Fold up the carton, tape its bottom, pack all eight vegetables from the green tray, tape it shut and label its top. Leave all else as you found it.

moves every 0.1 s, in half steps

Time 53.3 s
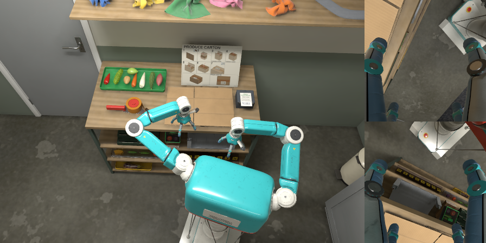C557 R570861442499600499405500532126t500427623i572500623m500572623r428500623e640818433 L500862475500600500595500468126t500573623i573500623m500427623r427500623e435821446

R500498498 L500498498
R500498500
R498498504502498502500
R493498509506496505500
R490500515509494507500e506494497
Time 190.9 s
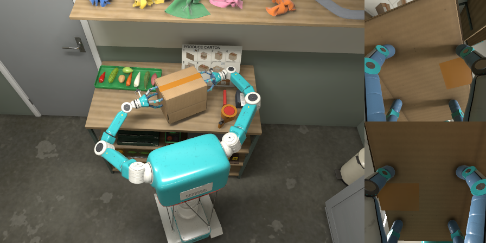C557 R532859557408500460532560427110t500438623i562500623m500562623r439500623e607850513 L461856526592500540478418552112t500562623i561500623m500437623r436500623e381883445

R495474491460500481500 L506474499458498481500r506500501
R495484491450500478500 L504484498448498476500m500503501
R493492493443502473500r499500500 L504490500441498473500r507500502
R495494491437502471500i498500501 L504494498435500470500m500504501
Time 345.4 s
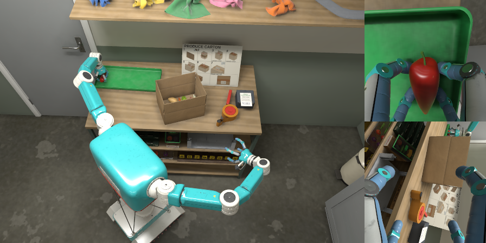C557 R572868437436537567533434568111t500438623i562500623m500562623r438500624e555836352 L348903604500600500421500438042t500530622i529500622m500475622r473500622e346828535

L509440493502506500500
L528416485502516500500
L555418474502530502500
L578424465502544502500
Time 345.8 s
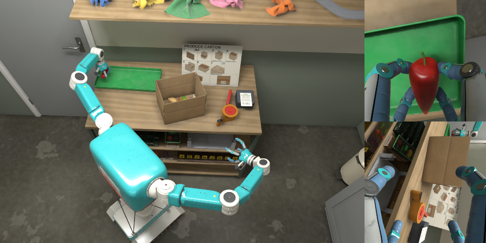C557 R572868437436537567533434568111t500438623i562500623m500562623r438500624e555836352 L357887600499600502412500452042t500530622i529500622m500475622r473500622e341824530

L593428458504552502500
L597430457504554502500
L599432457504554504500
L599432457504554504500
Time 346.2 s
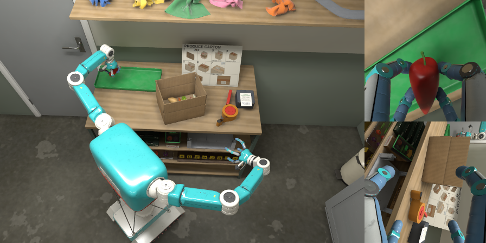C557 R572868437436537567533434568111t500438623i562500623m500562623r438500624e555836352 L378872591498600506400498491042t500530622i529500622m500475622r473500622e338823528

L600430455504556502500
L600430455504556502500
L599430457504556502500i484499495m499516494r518499493
L599430457504556502500i484499495m499516494r519499493
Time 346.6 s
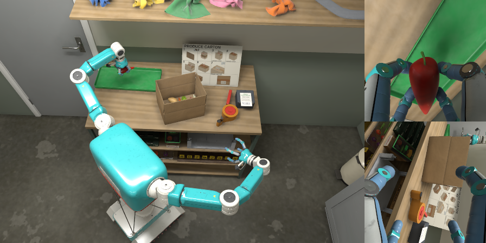C557 R572868437436537567533434568111t500438623i562500623m500562623r438500624e555836352 L400857582499599510406495532042t500530622i529500622m500475622r473500622e344819531

L600432455504554502500i484499495m499516494r519499493
L600434455504554502500i483499494m499516494r518499493
L602440453504556502500i483499494m499516494r518499492e563464515
L606450454504556502500i484499494m499516494r518499492e569462512
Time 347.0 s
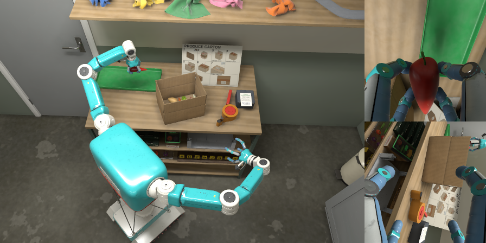C557 R572868437436537567533434568111t500438623i562500623m500562623r438500624e555836352 L422844572501599514427492568042t500530622i529500622m500475622r473500622e357812535

L610464452506556503500i484499494m499516494r519499492
L612478450506556503500i484499494m499516494r518499493
L615488449504556502500i483498494m499516494r518499493
L617492449504556502500i483498494m499516494r518498492
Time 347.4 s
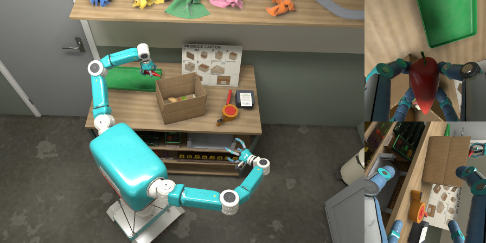C557 R572868437436537567533434568111t500438623i562500623m500562623r438500624e555836352 L447841561505599516462487591042t500530622i529500622m500475622r473500622e374806537

L617494449504554502500i484498494m499516494r518498492
L615494449506554503500i484498494m499516494r518498492e593484492
L615494449506556503500i483498494m499516494r518498492
L615494447504556502500i483498494m498516494r518498492
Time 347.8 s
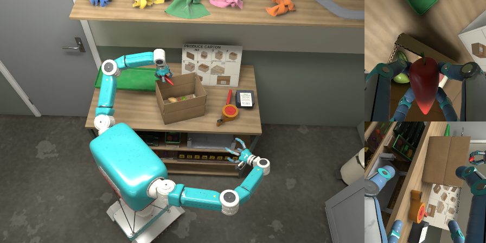C557 R572868437436537567533434568111t500438623i562500623m500562623r438500624e555836352 L473840550508598516502483599042t500530622i529500622m500475622r473500622e395803535

L615496449504554500500i483498494m498516494r518498492
L610500450504552500500i483498494m498516494r518498492
L602508453506550503500i483498494m498516494r518498492
L581532463504540500500i483498494m498516494r518498492
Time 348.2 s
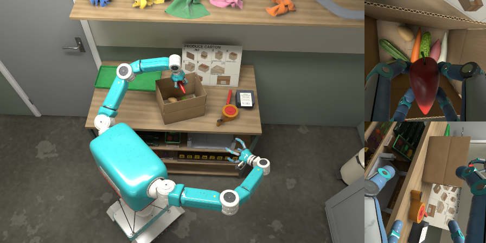C557 R572868437436537567533434568111t500438623i562500623m500562623r438500624e555836352 L496842540512598515539481590042t500530622i529500622m500475622r473500622e417805530

L551566478502524500500i483498494m498516494r518498492
L521594490502512500500i483498494m498516494r518498492
L506610497i483498494m498516494r518498492
L500614500i483498494m498516494r518498492
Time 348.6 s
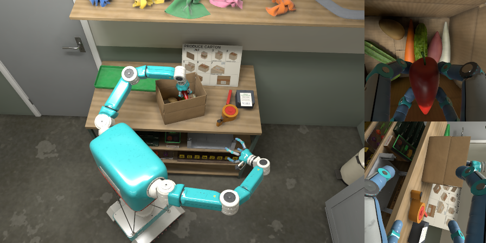C557 R572868437436537567533434568111t500438623i562500623m500562623r438500624e555836352 L501863538513598515547481586042t500530622i529500622m500475622r473500622e422813532

L498612500i483498494m498516495r518498493e498540520
L498602500i483498494m498516495r518498493
L498588498i483498494m498516494r518498492
L498572500i483497494m498516494r519498492
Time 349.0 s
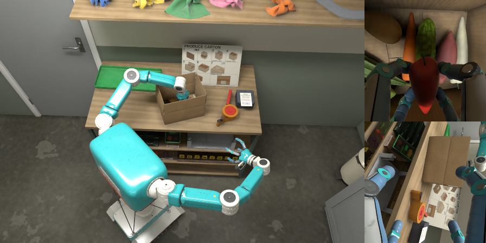C557 R572868437436537567533434568111t500438623i562500623m500562623r438500624e555836352 L501885538513598514547481586042t500530622i529500622m500475622r473500622e422822535

L498556500i483497494m498516494r519497492
L498534498i483497494m498516494r519497492
L498514498i483497494m498516494r519497492
Li483497494m498516494r519497492
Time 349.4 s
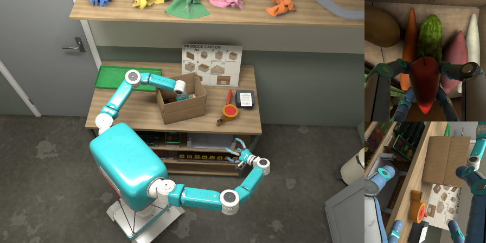C557 R572868437436537567533434568111t500438623i562500623m500562623r438500624e555836352 L501892538514598514547481586042t500530622i529500622m500475622r473500622e422826536

Li483497494m498516494r519497492
Li484497494m498516494r519497492
L494498497i484497494m498516494r519497492
L488506497i484497494m498516494r519497492
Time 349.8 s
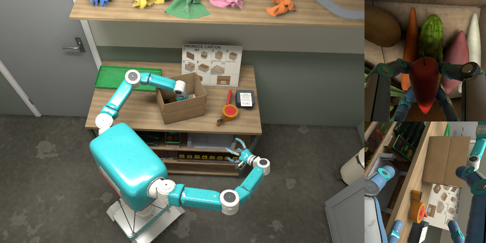C557 R572868437436537567533434568111t500438623i562500623m500562623r438500624e555836352 L500892538514598514547481586042t500530622i529500622m500475622r473500622e422826536

L486508496i484497494m498516494r519497492
Li484497494m498516494r519497492
Li484497494m498516494r519497492
Li484497494m498516494r519497492
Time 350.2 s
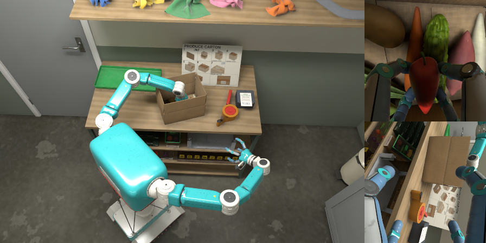C557 R572868437436537567533434568111t500438623i562500623m500562623r438500624e555836352 L499894537514598514547481586042t500530622i529500622m500475622r473500622e421826537

Li484497494m498517494r519497492
Lt500494498i492498497m499509497r510498496
Lt500499500i499500500m500501500r501500500
L498494498t500502500i501500500m500499500r499500500
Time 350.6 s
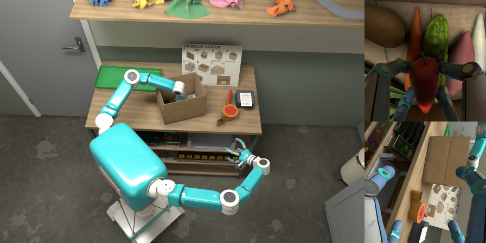C557 R572868437436537567533434568111t500438623i562500623m500562623r438500624e555836352 L499894537514598514547481586044t500531623i530500622m500473623r472500623e421826537

L498492498t500503500i502500500m500498500r498500500
L498488500t500503500i503500500m500497500r497500500
L498482500t500507500i507500500m500489500r492500500
L498464498t500507500i507500500m500488500r490500500
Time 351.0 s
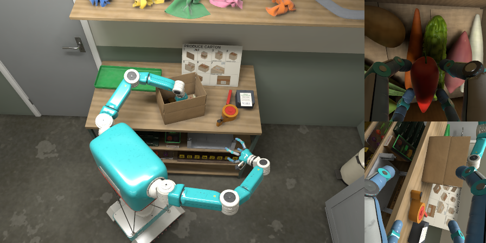C557 R572868437436537567533434568111t500438623i562500623m500562623r438500624e555836352 L499891537514598514547481586056t500536623i535500623m500467623r466500623e421826537

L498444498t500504500m500491500r493500500
L500424498m500496500
L498410498
L498402498
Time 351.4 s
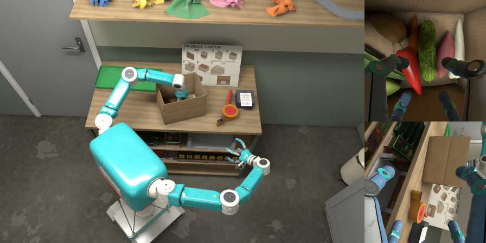C557 R572868437436537567533434568111t500438623i562500623m500562623r438500624e555836352 L499874537514598515547481586065t500539623i539500623m500461623r461500623e419819535

L498400498
L498400498i500500501
L498400498
L496404500
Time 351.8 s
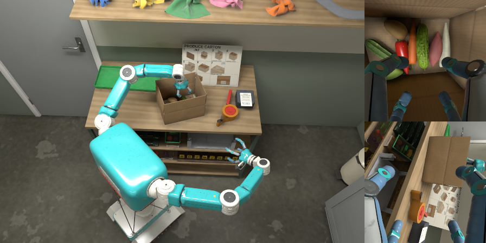C557 R572868437436537567533434568111t500438623i562500623m500562623r438500624e555836352 L499856537514598515547481586065t500539623i539500623m500461623r461500623e419811532

L491408505
L475426521498504502500
L452450547498510504500
L432474571495514506500
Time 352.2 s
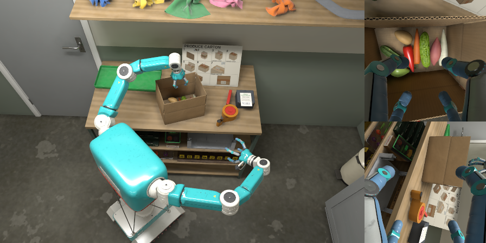C557 R572868437436537567533434568111t500438623i562500623m500562623r438500624e555836352 L492840545512598513551483584065t500539623i539500623m500461623r461500623e417806530

L418490585495516507500
L413498591495518507500
L411504593495518507500e449510522
L413520589495518507500
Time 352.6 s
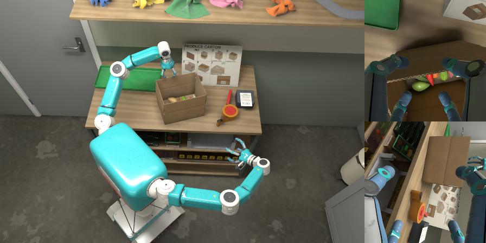C557 R572868437436537567533434568111t500438623i562500623m500562623r438500624e555836352 L474840564508599507562489577065t500539623i539500623m500461623r461500623e406808536

L421540580495518507500
L429564573495518509500
L436580567495518509500
L440590564495516507500
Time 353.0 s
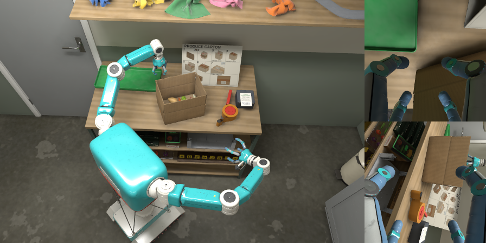C557 R572868437436537567533434568111t500438623i562500623m500562623r438500624e555836352 L459856580502600502573497568065t500539623i539500623m500461623r461500623e398816541

L441594562495512506500
L441594562498508504500
L439592561
L439592560
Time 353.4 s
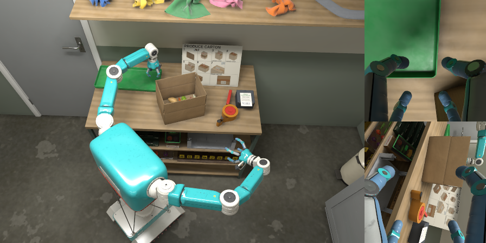C557 R572868437436537567533434568111t500438623i562500623m500562623r438500624e555836352 L446877594500600500576500565065t500539623i539500623m500461623r461500623e393826545

L439594560
L452572547
L477532522
hold
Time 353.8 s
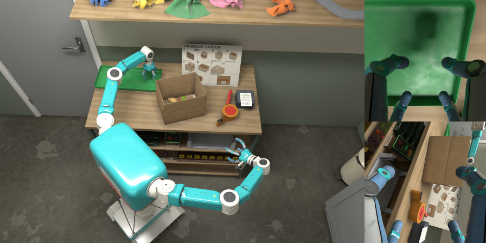C557 R572868437436537567533434568111t500438623i562500623m500562623r438500624e555836352 L439889602500600500576500565065t500539623i539500623m500461623r461500623e391834547

hold
hold
L504526498
L510554497
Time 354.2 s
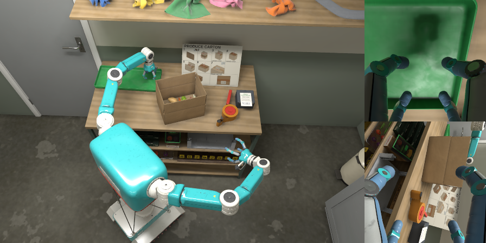C557 R572868437436537567533434568111t500438623i562500623m500562623r438500624e555836352 L439893602500600500576500565065t500539623i539500623m500461623r461500623e391835547

L512562497
L514550498
L518530498
L525514497
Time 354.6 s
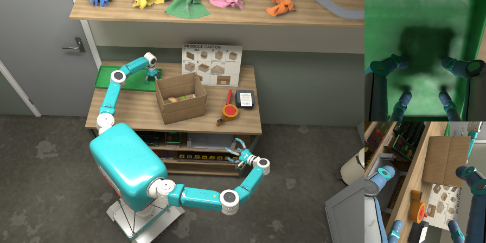C557 R572868437436537567533434568111t500438623i562500623m500562623r438500624e555836352 L443903601500600500576500565065t500539623i539500623m500461623r461500623e395840547

L529504495
L531498493
L533496496
L533496496
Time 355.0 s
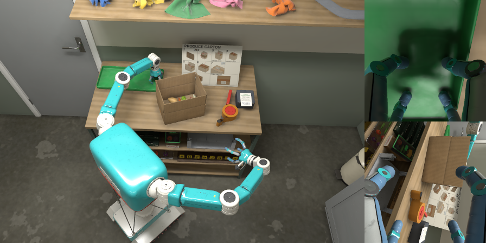C557 R572868437436537567533434568111t500438623i562500623m500562623r438500624e555836352 L450903601500600500576500565065t500539623i539500623m500461623r461500623e402842546

L531498493
L527498493
L521498494
L512496497
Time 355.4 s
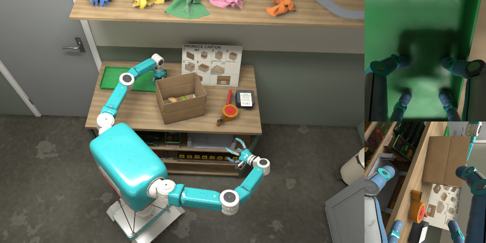C557 R572868437436537567533434568111t500438623i562500623m500562623r438500624e555836352 L456904600500600500576500565065t500539623i539500623m500461623r461500623e408843545

L498488500
L488482501
L488486501
hold
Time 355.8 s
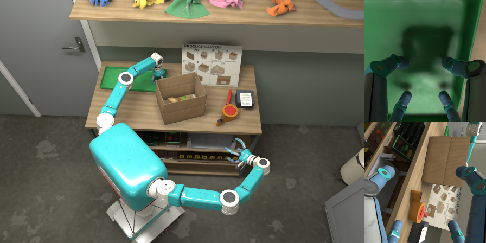C557 R572868437436537567533434568111t500438623i562500623m500562623r438500624e555836352 L454902600500600500576500565065t500539623i539500623m500461623r461500623e407842545

hold
L498454496500498500500t500505501i505500500m500495500r495500500
L499410488500496500500t500513501i513500500m500487500r487500500
L501386472500488500500t500521500i521500499m500479500r479500500
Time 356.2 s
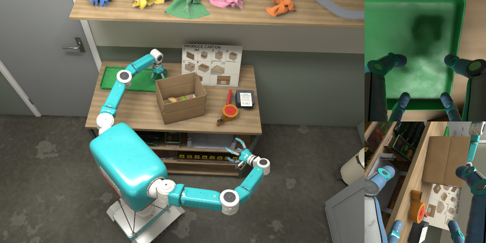C557 R572868437436537567533434568111t500438623i562500623m500562623r438500624e555836352 L454892599500600500575500566073t500544623i543500624m500457623r457500623e406837545

L503386458500480500500t500525500i526500500m500474500r474500500e468428494
L504384450500476500500t500520500i524500500m500477500r477500500e467428490
L503382442500474500500i515500499m500485499
L505382438498472500500t500506499
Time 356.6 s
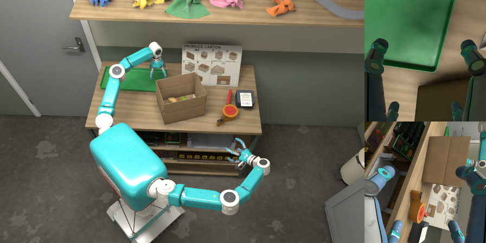C557 R572868437436537567533434568111t500438623i562500623m500562623r438500624e555836352 L455865587500600501561499579126t500570624i572500623m500428623r428500623e399822543

L505382438498472500500
L509390435498472500500i501500500
L518404426500472500500t500501500
L534432411500470500500
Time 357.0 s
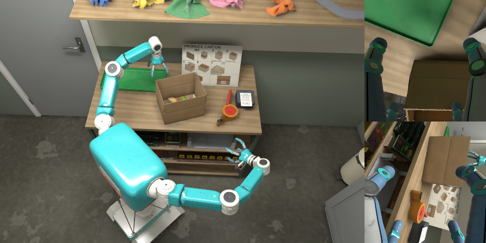C557 R572868437436537567533434568111t500438623i562500623m500562623r438500624e555836352 L458845574500600501545499589126t500573623i573500623m500428623r428500623e397811539

L550460397500470502500
L561482390498472502500
L565492389498472500500
L565496387498470500500e537478478
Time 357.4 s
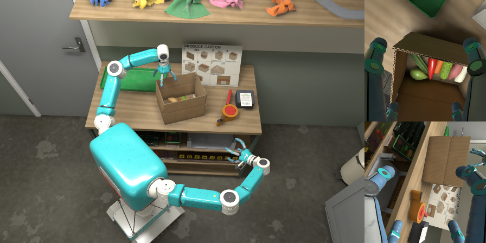C557 R572868437436537567533434568111t500438623i562500623m500562623r438500624e555836352 L472840548500600500522500598126t500573623i573500623m500428623r428500623e402806536

L563496386500470500500e545476473
L565496387500472500500e552478468
L565498387498472500500
L565496387498472500500
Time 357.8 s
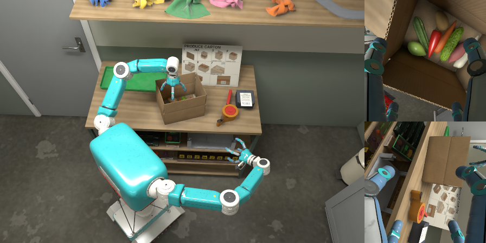C557 R572868437436537567533434568111t500438623i562500623m500562623r438500624e555836352 L486840524499600500501500600126t500573623i573500623m500428623r428500623e413801529

L560496394500474498500
L536496432500484498500
L511498475
hold
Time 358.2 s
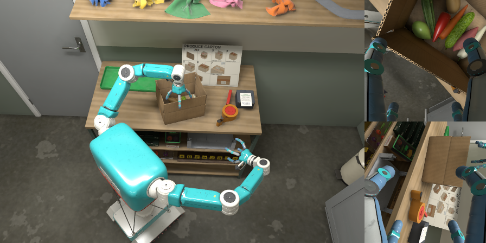C557 R572868437436537567533434568111t500438623i562500623m500562623r438500624e555836352 L492840512500600500491500600126t500573623i573500623m500428623r428500623e422799523

hold
L498496500500500500500
R498488498e500498498 L498488500e500496500
R498474498e500490498 L498474500e502486502
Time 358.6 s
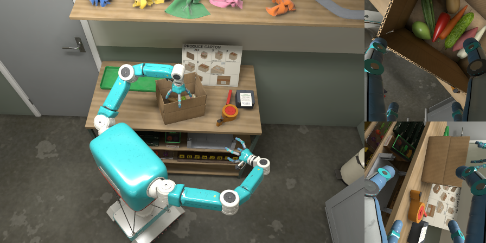C557 R572866437436537567533434568111t500438623i562500623m500562623r438500624e555836352 L492839513500600500491500600126t500573623i573500623m500428623r428500623e422799523

R498460498e498478498 L498460498e502472502
R498450498e498468498 L496450498e502464500
R496442498e498464500 L496442498e502462496
R498448500e498466500 L498448498e502464496
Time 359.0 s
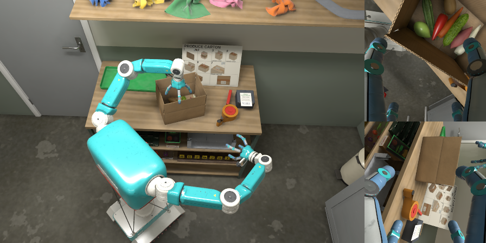C557 R572855437436537567532434568111t500438623i562500623m500562623r438500624e555830351 L492828512500600500491500600126t500573623i573500623m500428623r428500623e422792522

R498456500e498468500 L500456498e502466498
R498460500e498468500 L500460500e502466500
R498456498e500466502 L498456500e500464500
R500458498e500466502 L498458500e500464500
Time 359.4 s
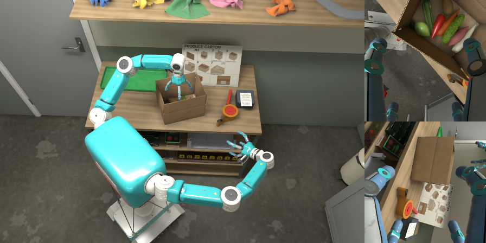C557 R572847437436537567532434568111t500438623i562500623m500562623r438500624e555822351 L492819512500600500491500600126t500573623i573500623m500428623r428500623e422784522

R498460498e500468502 L498462500e500466500
R498460500e500470500 L498462498e502468500
R498462500e500472500 L498462498e502470502
R498470498e500474502 L498468498e502470504
